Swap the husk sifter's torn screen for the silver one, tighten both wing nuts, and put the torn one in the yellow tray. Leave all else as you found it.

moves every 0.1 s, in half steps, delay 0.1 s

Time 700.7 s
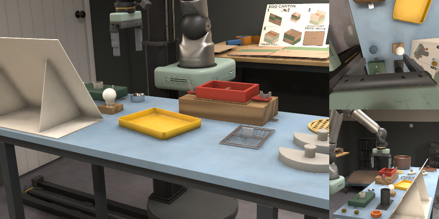C516 R467552598500600500446500416110e514449661

hold
B504500500
B514500500
B528500500
B541500500
B550500500
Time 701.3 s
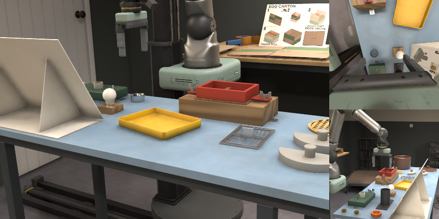C516 R474552594500600500446500416110e519449658

B557500500
B561499500
B560499500
B556500499
B549500499
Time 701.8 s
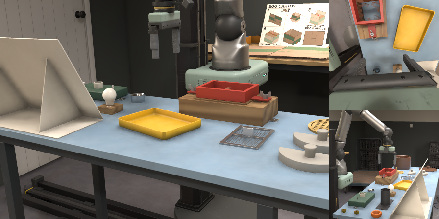C516 R501553576500600500446500416110e545449641

B539500500
B527500500
B514500500
hold
hold
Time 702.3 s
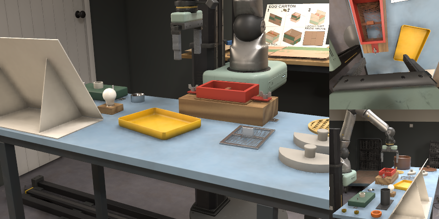C516 R515552568500600500446500416110e562449631

hold
hold
hold
R498506515500534500487
R496512532500570500474
R497520534500582500500
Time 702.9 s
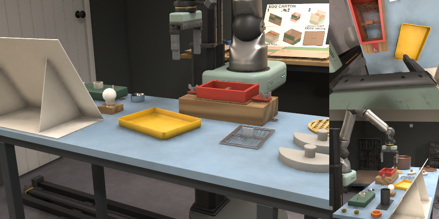C516 R514553569500600500438500422102e561449632

R497528526500582500486
R497536519500582500500
R497540513500582500487
R498540509500582500500
R500540506500582500487
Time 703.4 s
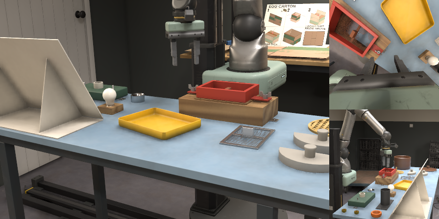C516 R513561576500600500401500489057e562449630

R501540504500582500500
R501538502500576500500
R500524500500548500500
R500506500
hold
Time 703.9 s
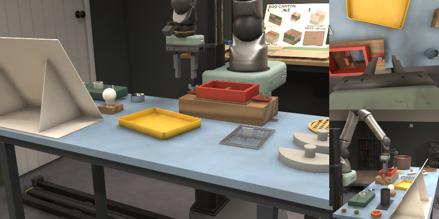C516 R513571577500600500416500554044e561451624

hold
R498522501
R498540501
R498536501
R502522501
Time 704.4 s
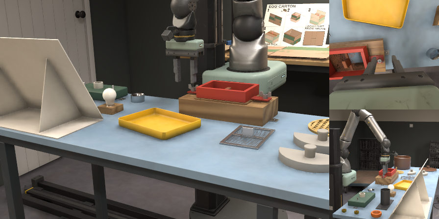C516 R512575577500600500416500554044e559453621

R513510509
R523504516
R524500527
R525500537
R508498535
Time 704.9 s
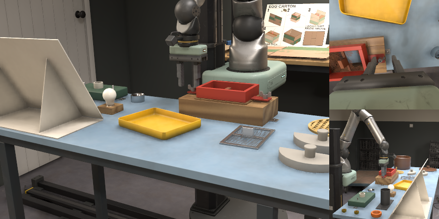C516 R516578580499600499416500554044e560452622

R491500529
R479500522
R472500512
R468500496
R469500484
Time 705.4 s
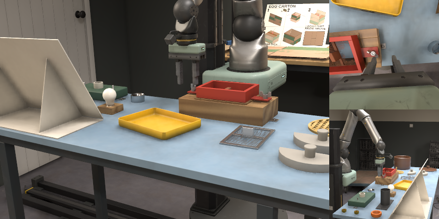C516 R514578587500600500416500554045e559451625

R476498471
R482498465e485510483
R496500464
R509500471
R521500480
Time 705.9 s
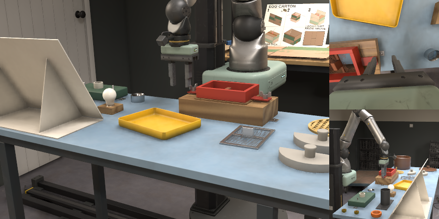C516 R509578580500600500416500554044e556453620

R528500490
R531500506
R530500519
R522500529
R516500537
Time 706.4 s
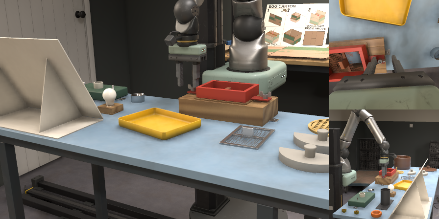C516 R515578579499600500416500554044e559452622

R501500535
R489498528
R478500518
R471500508
R469500492
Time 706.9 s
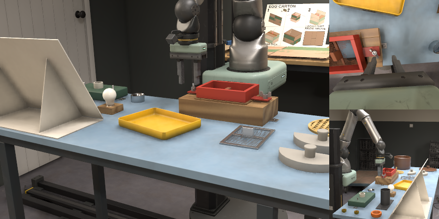C516 R515578587500600500416500554045e559451626

R469500479
R477500469
R484500463
R501500466
R513498474
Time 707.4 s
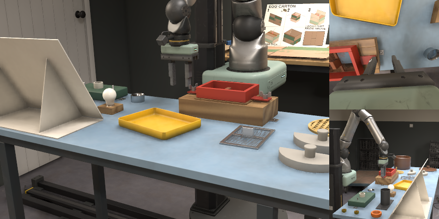C516 R509578581500600500416500554044e556453621

R522500484
R531500492
R533500508
R529500521
R522500534
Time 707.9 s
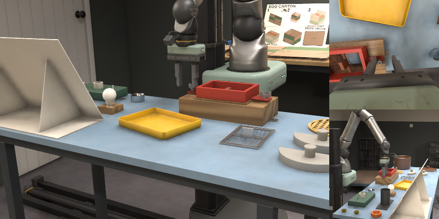C516 R514578578499600500416500554044e559453621

R512500536
R496500532
R484500525
R475498515
R468498505
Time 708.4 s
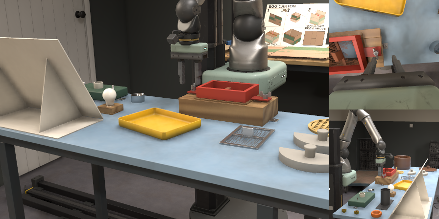C516 R516578586500600500416500554045e560451626

R470500488
R473500476
R481500468
R490500463
R506500467
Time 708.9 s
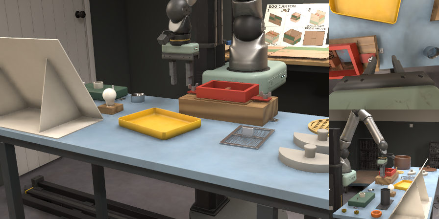C516 R509578583500600500416500554044e557453622

R516500475
R525500487
R531500498
R531500514
R527500524
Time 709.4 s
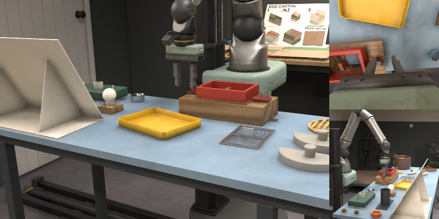C516 R513578578500600500416500554044e559453620

R520500536
R508500537
R493498529
R481500522
R472500512
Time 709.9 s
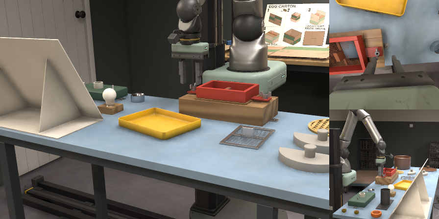C516 R517577585500600500416500554045e561451626

R467500501
R471500483
R476500473
R482498465
R494500464
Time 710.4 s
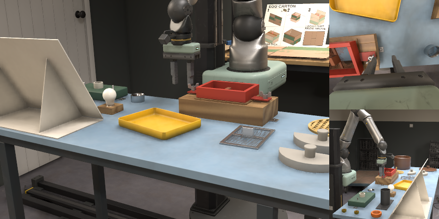C516 R510577584500600500416500554044e557452622

R511500470
R519500478
R526500491
R532500504
R531500516
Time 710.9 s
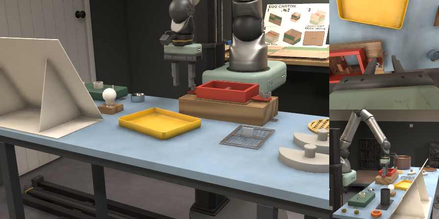C516 R512577578500600500416500554044e558453620

R526500526
R513500534
R505500532
R501500520
hold
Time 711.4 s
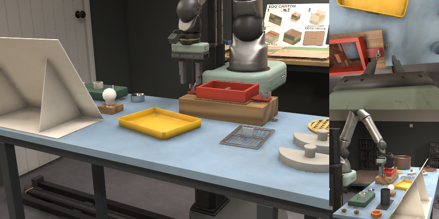C516 R517577584500600500416500554044e561451625

hold
R498500501
R499500498
R503504487
R506510476500500500494
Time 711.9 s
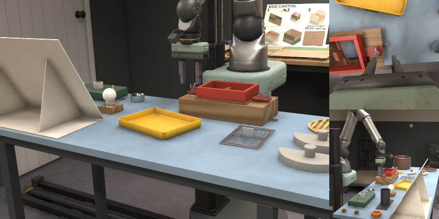C516 R517577585500600500416500554044e561451625

R507510473
R506508476500500500492
R504506484
R502504491
R501502496
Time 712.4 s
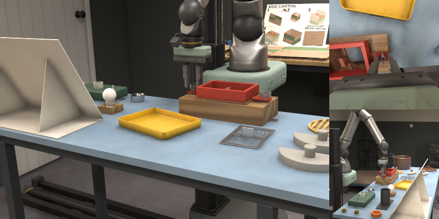C516 R519580579500600500416500554030e561452621

R499500496500500500470
R499500498
hold
hold
R500500500500492500500
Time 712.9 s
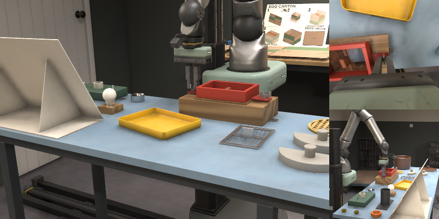C516 R519580579500600500416500554013e560453620

R500498500500460500500
R500496500500428500500
R500494500500412500500
R500496500500416500500
R500498500500448500500
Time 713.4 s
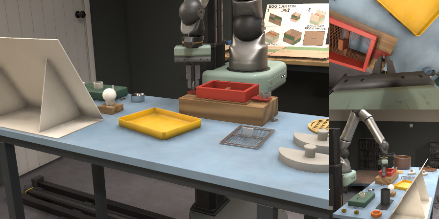C516 R519579579500600500400500502013e559452622

R500500500500482500500
R500500500
hold
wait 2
R500488500
R499476498500494500500
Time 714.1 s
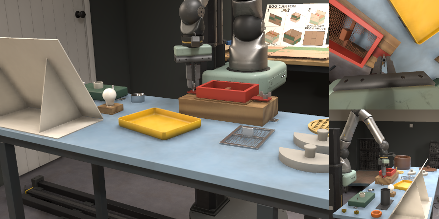C516 R519579579500600500401500487013e558452623

R492476486500468500500
R482484474500440500500e482504501
R476496465499426498500
R476506465500424500500
R481522470500424500500
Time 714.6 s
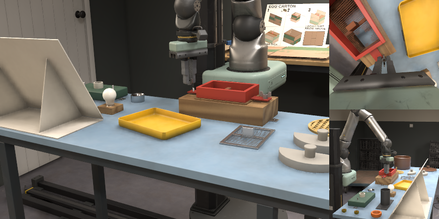C516 R515575573500600500417500444013e556452624

R488532478500430500500
R493534489498456501500
R499528496
R500518500
R500512500
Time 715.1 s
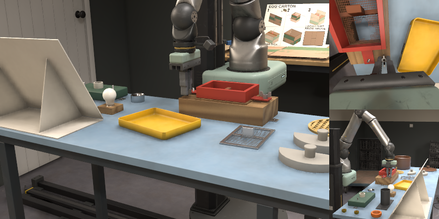C516 R512582569500600500446500416013e549456618

hold
hold
R500500500502500499515
hold
R500500500500500500500
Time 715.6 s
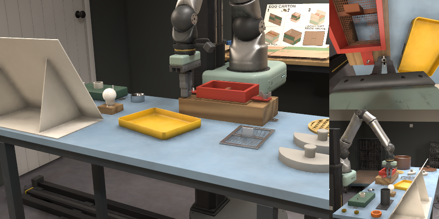C516 R512583569500600500446500416026e548457617

hold
R500494500
R500466500
R505436496500504500503
R536426488500528500500
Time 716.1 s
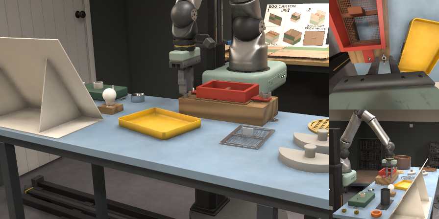C516 R513578569500600500446500416031e549456619

R572436476500556500503
R601462466500566500500
R612486461500568500500
R616498460502570499500
R616500462500570500505
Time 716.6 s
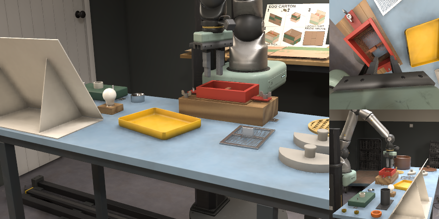C516 R536567561500600500410500455034e563450625

R618500462499568498500
R616500462499568498503
R606504465500570500500
R591510469500570500500e525508477
R565522478499568498500
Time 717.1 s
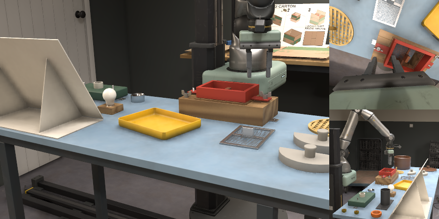C516 R567567551499600500402499519042e574451621

R540528487499564498500
R521520494500540500500
R506506498500514500503
hold
R500500500
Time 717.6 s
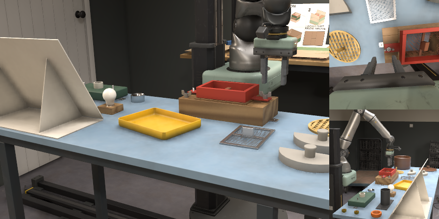C516 R574572548500600500416499554045e578453616

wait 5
R498500501
hold
hold
hold
R500518500
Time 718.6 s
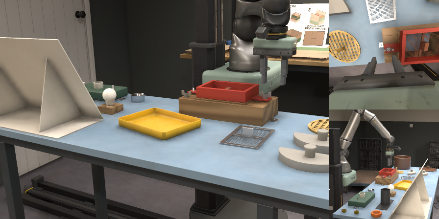C516 R574572548500600500416500554045e578453616

R500534500
R499534498
R498522499
R487510491
R476504482
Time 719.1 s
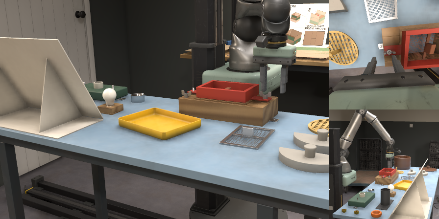C516 R574578548500600500416500554045e578455611

R476500473
R480500464
R494500464
R509498471
R519500480
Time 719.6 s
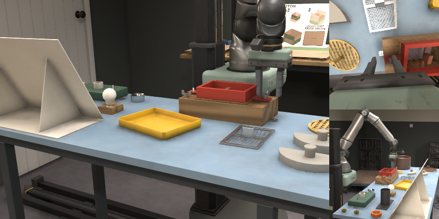C516 R570578541500600501416500554045e576458606

R526500489
R532500504
R531500516
R524500529
R518500536499500498500
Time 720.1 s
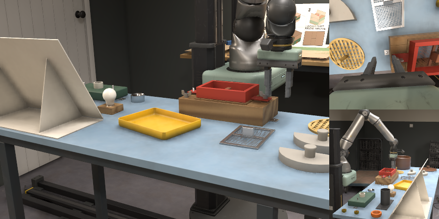C516 R576578540499600500416499554045e579458606

R506498536
R491498529
R479500520
R472500512
R468500496
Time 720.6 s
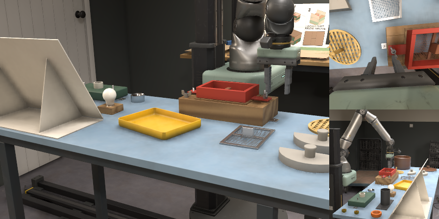C516 R576578547500600499415501553044e579455611

R468500482
R475500469
R482500464
R497500468
R512500474
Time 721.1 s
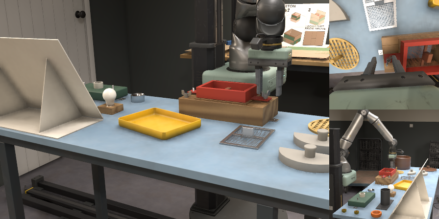C516 R570578542500600500416500554045e576457607

R522500482
R528500490
R531500506
R531500521
R523498531
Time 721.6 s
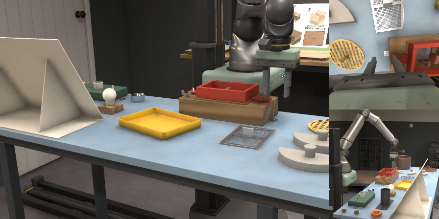C516 R575578539500600500416500554045e579458606

R516498537
R499500535
R487500528
R476500517
R469500506
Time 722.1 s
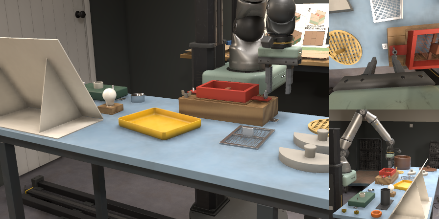C516 R577578547500600499416501554044e580455611

R468500490
R471500479
R479500468e486512479
R486500464
R499500467
